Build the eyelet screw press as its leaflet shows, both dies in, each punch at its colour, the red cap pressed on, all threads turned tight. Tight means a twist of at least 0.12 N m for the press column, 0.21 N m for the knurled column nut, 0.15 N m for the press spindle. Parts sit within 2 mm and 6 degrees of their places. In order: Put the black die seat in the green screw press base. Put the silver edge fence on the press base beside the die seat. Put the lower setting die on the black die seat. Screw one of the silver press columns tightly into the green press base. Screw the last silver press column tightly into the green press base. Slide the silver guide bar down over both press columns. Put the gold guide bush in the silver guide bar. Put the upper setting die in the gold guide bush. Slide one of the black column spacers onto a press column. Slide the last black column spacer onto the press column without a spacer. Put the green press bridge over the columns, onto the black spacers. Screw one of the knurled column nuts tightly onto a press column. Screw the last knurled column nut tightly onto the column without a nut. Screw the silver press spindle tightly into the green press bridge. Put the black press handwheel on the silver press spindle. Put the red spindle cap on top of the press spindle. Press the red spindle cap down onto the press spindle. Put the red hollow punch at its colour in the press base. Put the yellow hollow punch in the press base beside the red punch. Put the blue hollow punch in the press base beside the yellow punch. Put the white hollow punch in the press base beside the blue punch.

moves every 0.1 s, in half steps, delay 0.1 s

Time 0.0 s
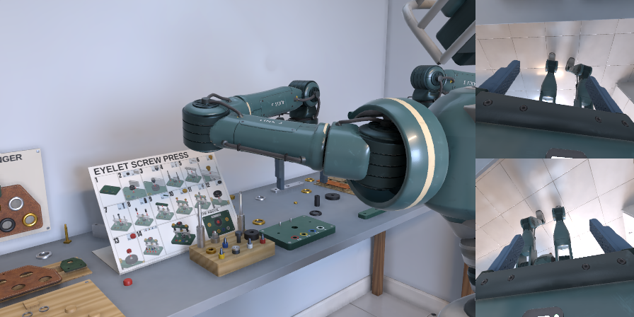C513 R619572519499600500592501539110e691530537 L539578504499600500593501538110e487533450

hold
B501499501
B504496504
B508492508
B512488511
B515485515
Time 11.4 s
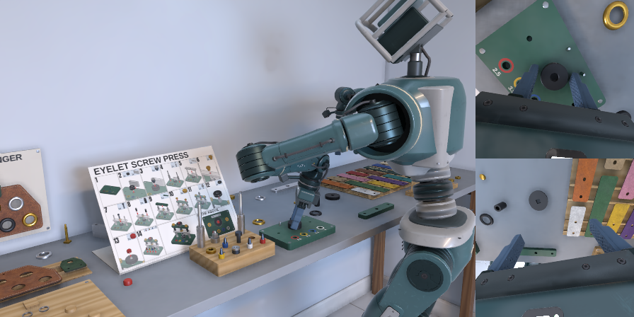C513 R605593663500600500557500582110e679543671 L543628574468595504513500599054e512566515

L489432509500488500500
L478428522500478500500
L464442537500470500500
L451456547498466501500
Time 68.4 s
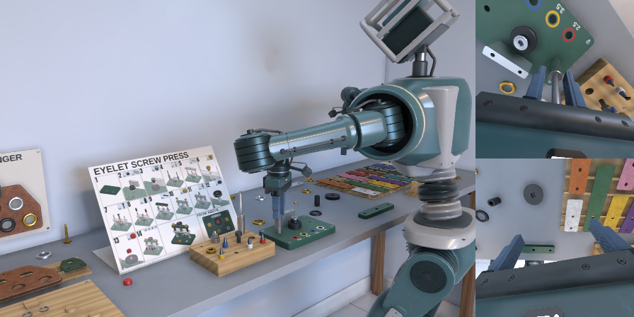C513 R610593662500600500559500580110e685543668 L530621563498600498475497403030e511556492

L500500500501390502500e501504497
L500500500501392502500
L500500500501390502500
L500502500500400500500
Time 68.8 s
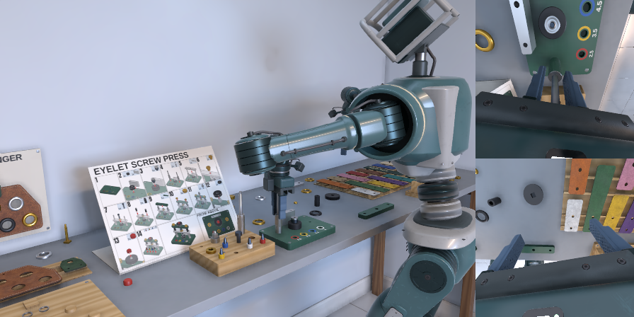C513 R610593662500600500559500580110e685543668 L530621563498600498555499416030e512557491

L500500500500438500500
L500500500500476500500
hold
hold
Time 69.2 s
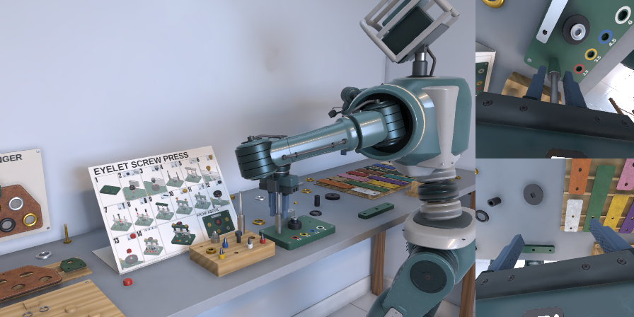C513 R610593662500600500559500580110e685543668 L530621563499600498583500444030e512559491

L500500500500502500470
hold
hold
hold
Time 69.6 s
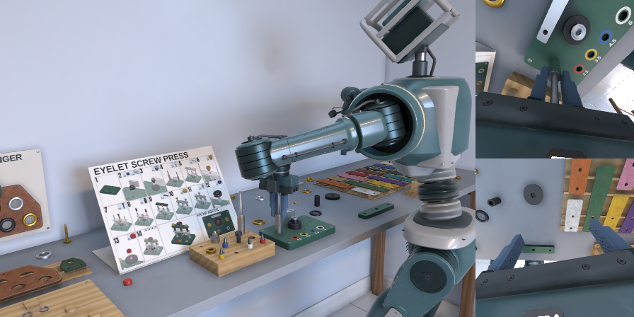C513 R610593662500600500559500580110e685543668 L530621563499600498582500443022e512559491

L500500500500508500500
L500500500500546500500
L500500500499586498500e497486502
L500500500499606498500
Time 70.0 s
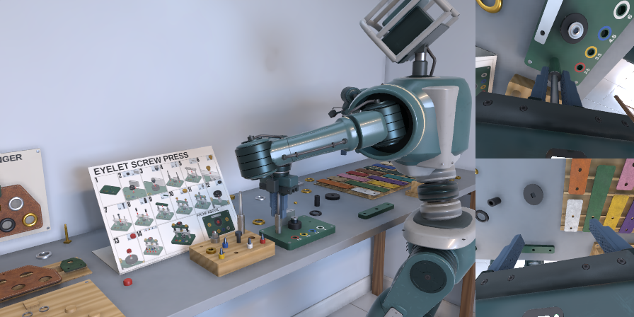C513 R610593662500600500559500580110e685543668 L530621563499600498559499419022e512557491

L500500500499608498500
L500500500499608498500
L500500500499608498500
L500500500499610498500e497486502
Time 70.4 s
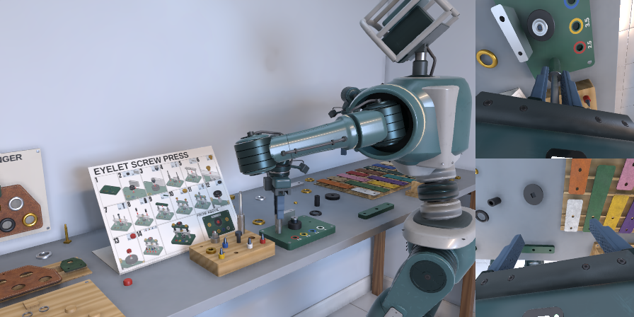C513 R610593662500600500559500580110e685543668 L530621562499600498491498400022e511556491

L499500503499610498500
L499500503499610498500
L499500503499608498500
L499500503499610498500e497486507
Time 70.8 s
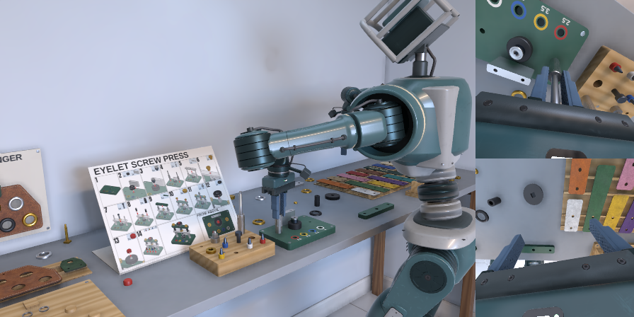C513 R610593662500600500559500580110e685543668 L530621562499600498421498439022e511553492

L501500502501610497500
L502500503501610497500
L502500503501608497500
L502500503501610497500e499488506
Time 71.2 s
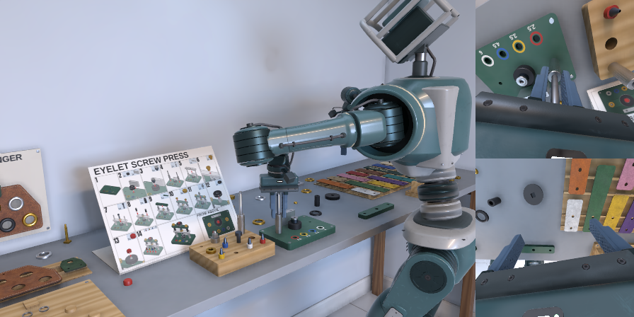C513 R610593662500600500559500580110e685543668 L530621562498600498404499527022e510551493

L502500503500608496500
L504500502500610496500
L504500502500608496500
L504500502500610496500
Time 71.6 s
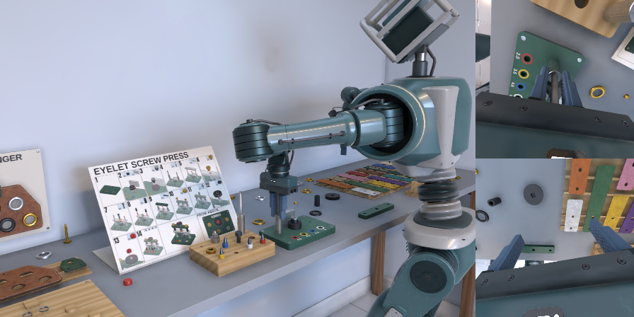C513 R610593662500600500559500580110e685543668 L530621562498600498445501583022e510549493

L504500502498610497500e498490504
L506500501498610497500
L506500501498608497500
L504500500498608497500e498486504
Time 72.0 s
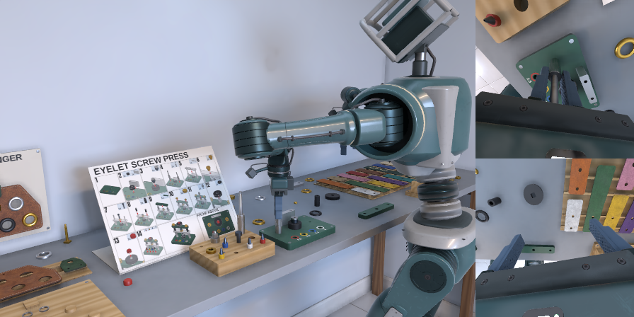C513 R610593662500600500559500580110e685543668 L530621563498600498524502597022e510547494

L504502500498610497500
L504502500498610497500
L504502500498610497500
L503502498499610498500
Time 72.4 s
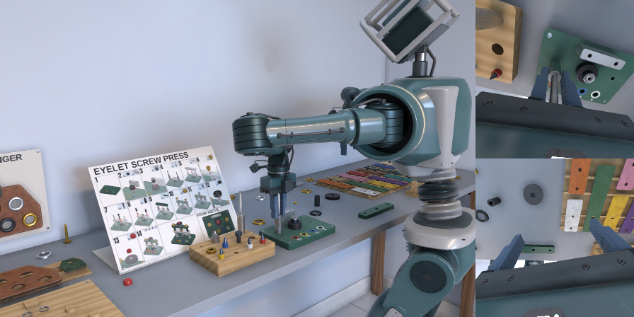C513 R610593662500600500559500580110e685543668 L530621563498600498588502548022e510545494

L503502498501600497500e500490504
L503502498498562497500
L502500499499524498500
L502500499499504498500
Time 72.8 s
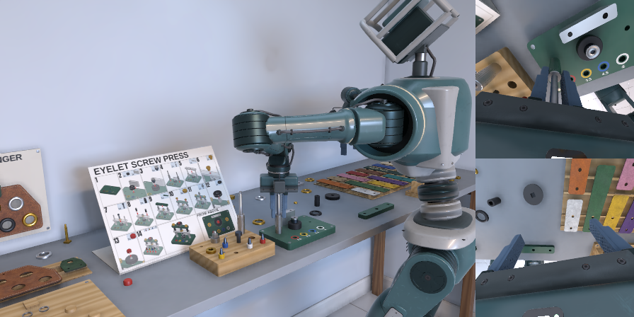C513 R610593662500600500559500580110e685543668 L530621563498600498600502491022e510544495

hold
L502500499499492498510
L502500499500454500509
L502500499500412500500
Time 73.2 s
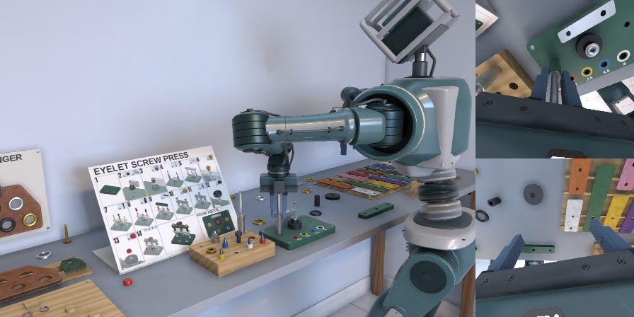C513 R610593662500600500559500580110e685543668 L530621563498600498600502497022e510544495

L502500499500394500500
L503500498500390500500
L502500499501388502500e502508499
L498500501501390502500
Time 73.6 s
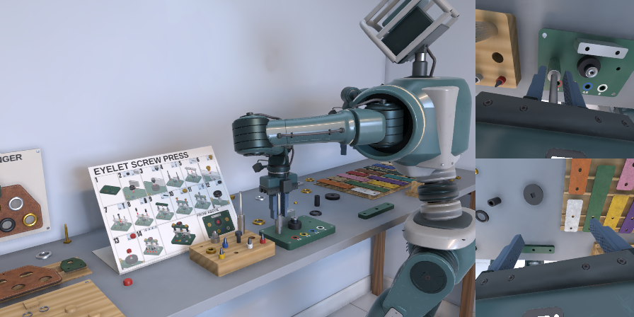C513 R610593662500600500559500580110e685543668 L530621562499600498572502569031e510546494

L498500501501392502500
L500500500499392503500
L500500500499392503500e499502498
L500500500501390502500
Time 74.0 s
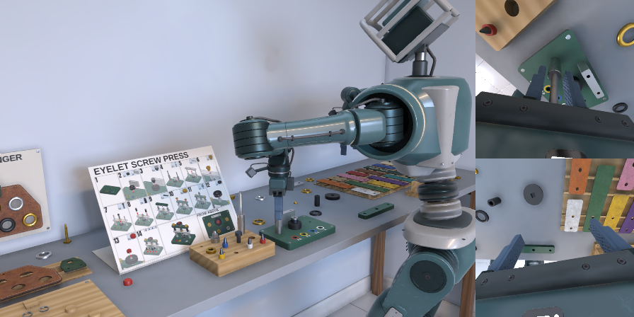C513 R610593662500600500559500580110e685543668 L530621563498600498489502599031e510548494

L500500500501390502500
L500500500501392502500
L500500500501392502500
L500500500501392502500e502508499
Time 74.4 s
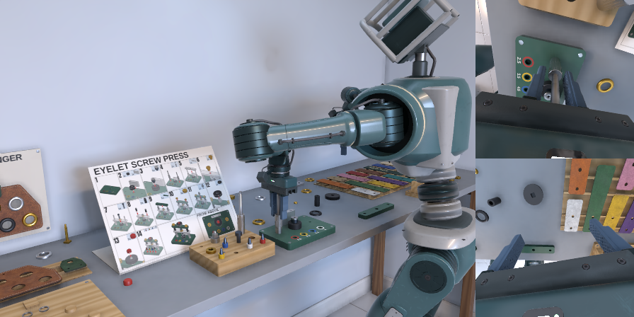C513 R610593662500600500559500580110e685543668 L530621563499600498426500567031e510550493

L500502500500390500500
L498500501501392502500
L500500500499390503500e500504500
L502500499499392503500
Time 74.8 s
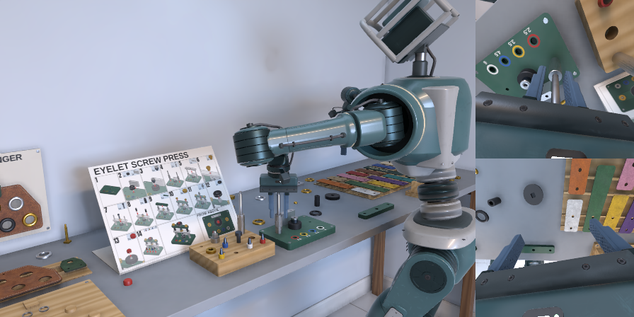C513 R610593662500600500559500580110e685543668 L530621562499600498402498481031e510552492

L501500502501392502500
L500500500501392502500
L498500501501392502500
L500500500501390502500e502506499
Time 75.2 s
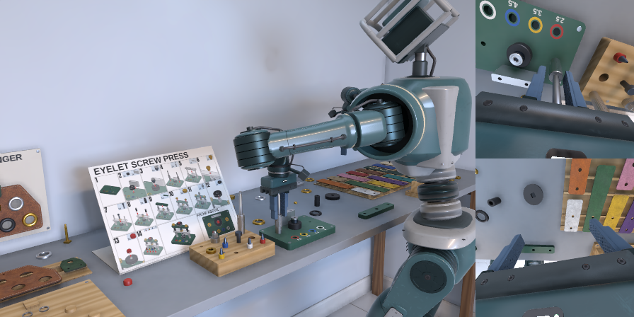C513 R610593662500600500559500580110e685543668 L530621563499600498447498415031e511555492

L500500500500390500500
L500500500501390502500
L500500500499390503500
L500500500501392502500
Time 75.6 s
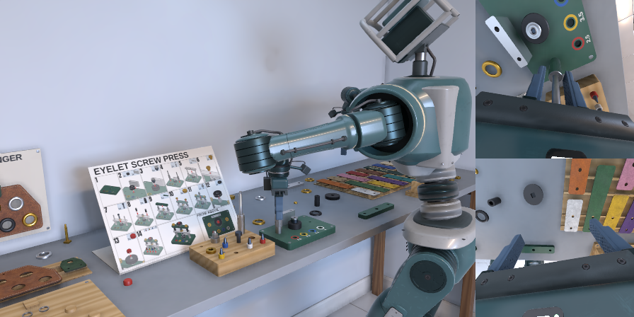C513 R610593662500600500559500580110e685543668 L530621563499600498517498401031e511557491

L500500500501392502500e502506499
L500500500500398500500
L501500502500438500500
L500500500500478500500
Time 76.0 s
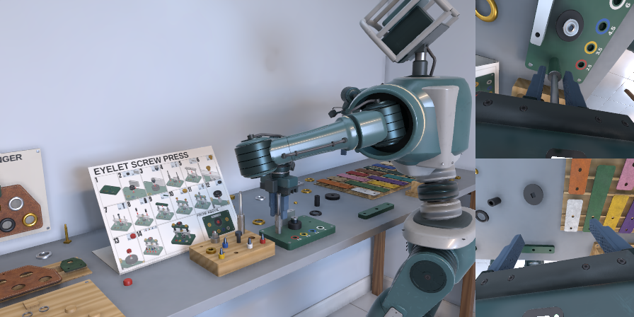C513 R610593662500600500559500580110e685543668 L530621563499600498580500439031e512558491

L500500500
hold
L500500500500502500470
hold
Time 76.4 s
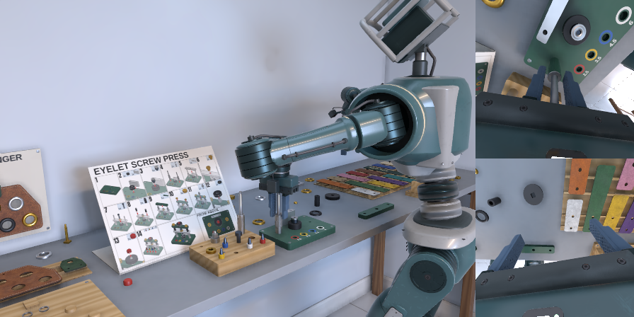C513 R610593662500600500559500580110e685543668 L530621563499600498582500443030e512559491

hold
hold
L500500500500506500500
L500500500500544500500
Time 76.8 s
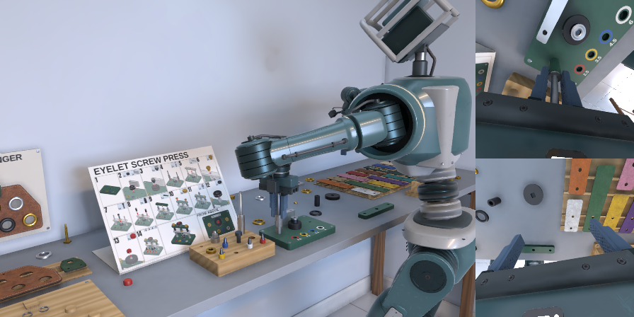C513 R610593662500600500559500580110e685543668 L530621563499600498581500442021e512558491

L500500500499586498500
L500500500499606498500
L500500500499610498500e496484505
L500500500499610498500
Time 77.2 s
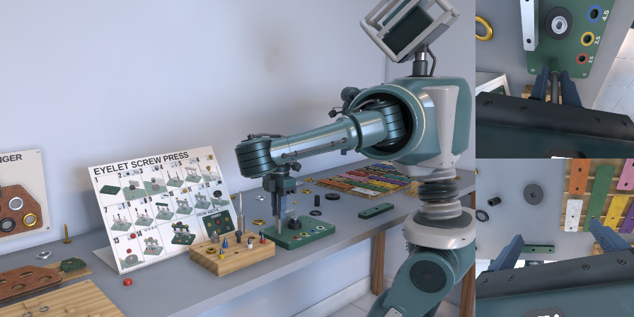C513 R610593662500600500559500580110e685543668 L530621563498600498531499405021e511556491

L500500500499608498500
L498500501499608498500
L499500503499608498500
L499500503499608498500e497486507
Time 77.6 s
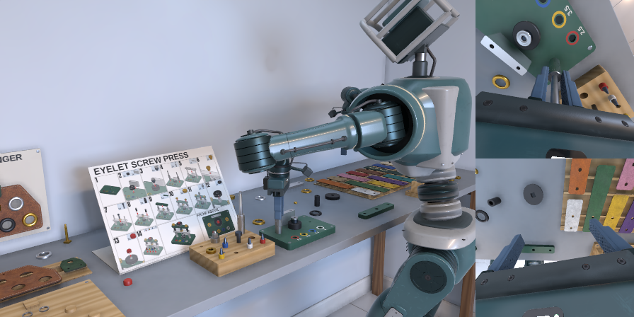C513 R610593662500600500559500580110e685543668 L530621562499600498443498418021e511555491

L499500503499610498500
L499500503499610498500
L499500503499608498500
L502500503501608497500e498486504
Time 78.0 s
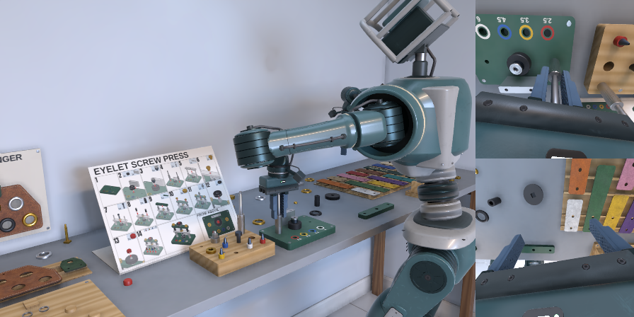C513 R610593662500600500559500580110e685543668 L530621562499600498403498476021e511552492

L502500503501610497500
L502500503501610497500
L502500503501610497500
L504500502500610496500
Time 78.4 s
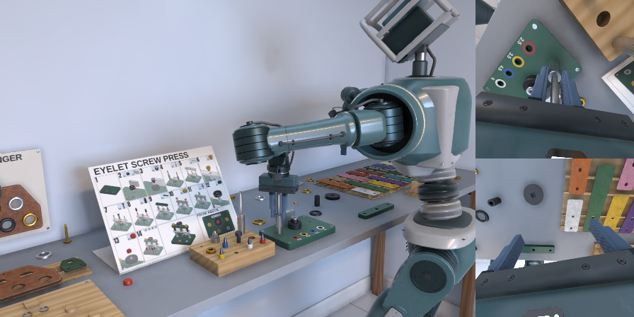C513 R610593662500600500559500580110e685543668 L530621562498600498422500563021e510550493

L504500502500610496500e499488506
L504500502500608496500
L504500502498608497500
L506500501498608497500
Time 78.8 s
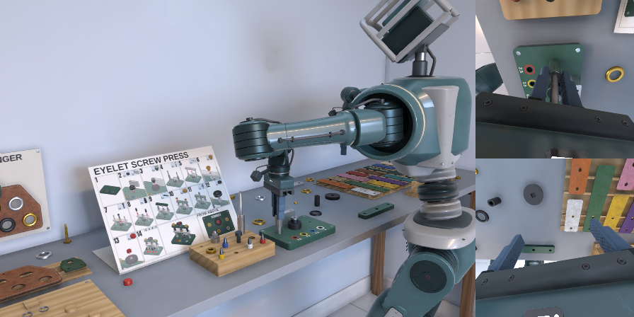C513 R610593662500600500559500580110e685543668 L530621562498600498483501599021e510548493

L506500501498608497500e498488504
L504500500498608497500
L504500500498610497500
L504500500498610497500
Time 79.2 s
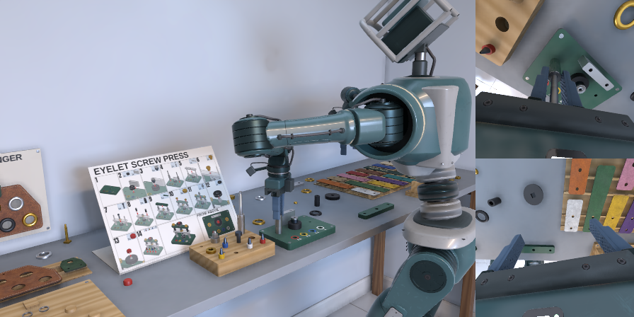C513 R610593662500600500559500580110e685543668 L530621563498600499561502580021e510546494

L504500500498608497500e499488510
L503500498498610497500
L503500498499602498500
L503500498499564498500
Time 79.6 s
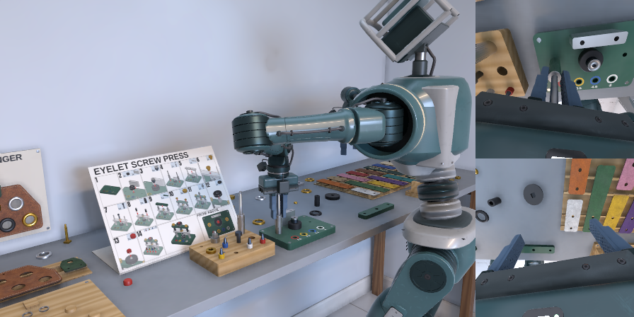C513 R610593662500600500559500580110e685543668 L530621563498600498599502510021e510544495

hold
L502500499499504498500
hold
hold
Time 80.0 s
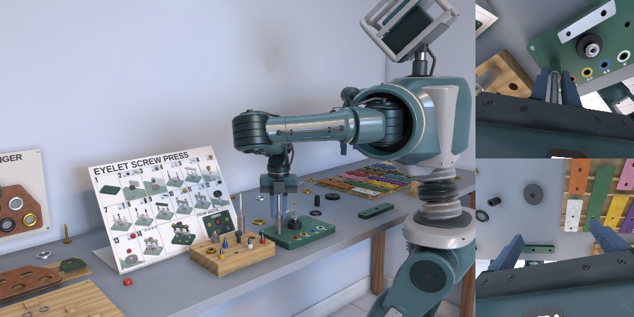C513 R610593662500600500559500580110e685543668 L530621563498600498600501491021e510544495

L502500499500454500510
L502500499500408500509
L502500499500392500500e501506502
L500502500498390501500
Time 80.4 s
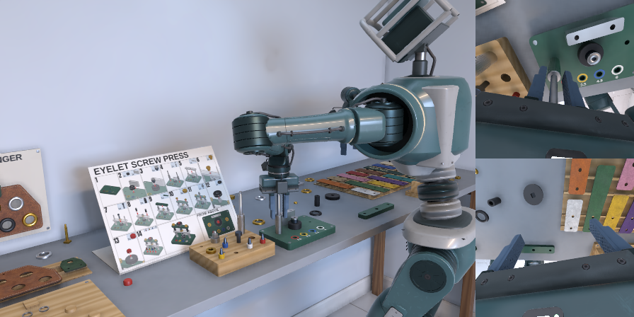C513 R610593662500600500559500580110e685543668 L530621563499600498594502534030e510545494

L500500500499392503500
L500500500501390502500
L500500500501392502500
L500500500501392502500e501506497
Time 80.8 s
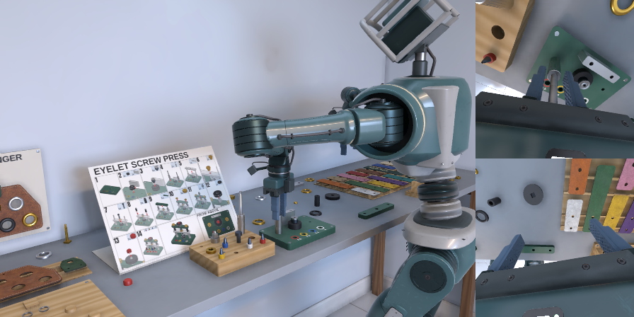C513 R610593662500600500559500580110e685543668 L530621563499600498529502596030e510548494

L500500500501392502500
L500500500501390502500
L499500498501390502500e502506499
L500500500501390502500
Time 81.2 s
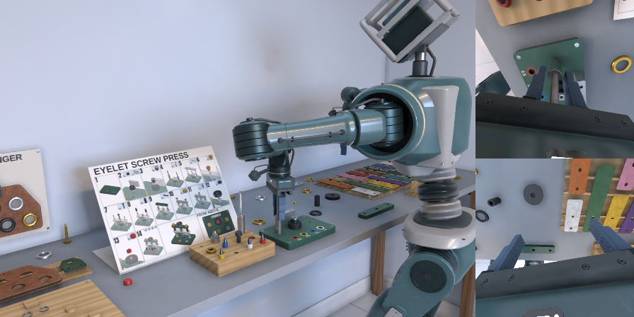C513 R610593662500600500559500580110e685543668 L530621563499600498450501586030e510549493

L500500500501390502500
L500500500500392500500
L500500500500392500500
L500500500499392503500e500504500
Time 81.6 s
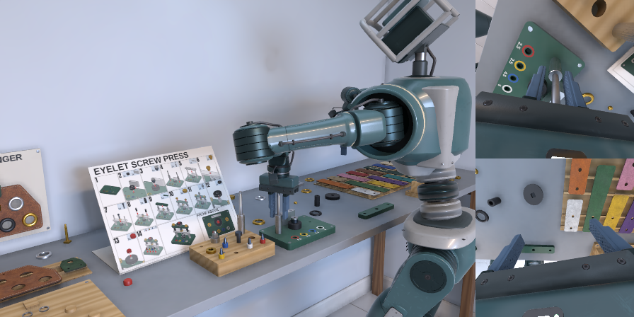C513 R610593662500600500559500580110e685543668 L530621563499600498402500522030e510552492

L500500500499390503500
L500500500501392502500
L500500500501392502500
L500500500501390502500
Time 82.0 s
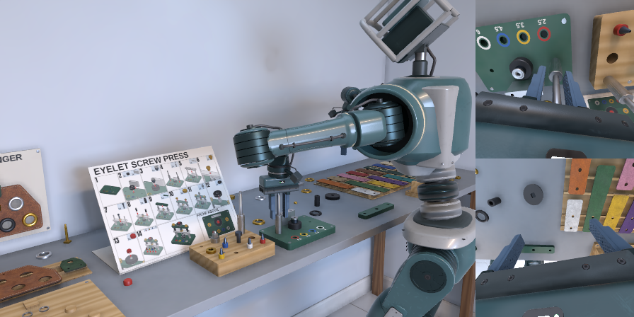C513 R610593662500600500559500580110e685543668 L530621563499600498412498452030e511554492

L501500502501392502500e501506502
L500500500498392501500
L500500500500390500500
L500500500501390502500
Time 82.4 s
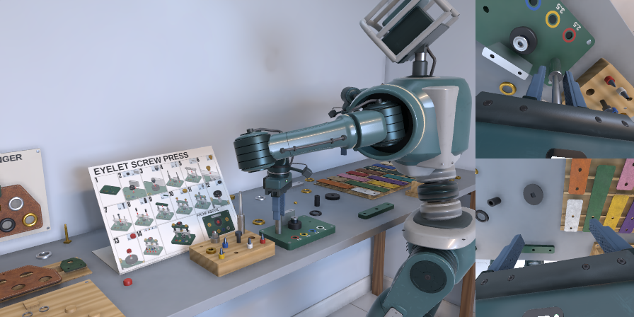C513 R610593662500600500559500580110e685543668 L530621563499600498486498401030e511556492

L500500500499392503500e501508497
L500500500499394503500
L498500501501392502500
L500500500501398502500
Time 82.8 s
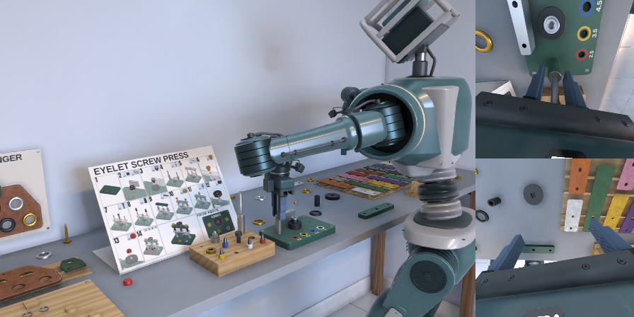C513 R610593662500600500559500580110e685543668 L530621563498600498554499416030e512558491

L500500500500438500500
L501500502500480500500
L500500500500496500500
Le498492501
